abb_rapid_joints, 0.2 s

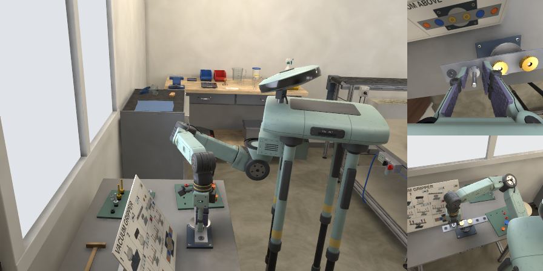R joints -9 112 -78 109 -65 94 117, 388 409 118, 0 0 -100, 8 -100 0, 30. Torso joints 617. Base. Camera 183 1428 860, 19 -91 -36, -98 -21 4
MoveAbsJ [-9.1,111.9,-77.7,109.1,-65.2,93.7,116.8], vmax, fine, tool0;
g_MoveTo 29.8;
Set_torso [616.7];
Set_base [0.0,0.0,0.0];

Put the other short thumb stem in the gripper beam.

MoveAbsJ [-9.3,113.4,-76.0,107.3,-63.3,95.4,116.1], vmax, fine, tool0;
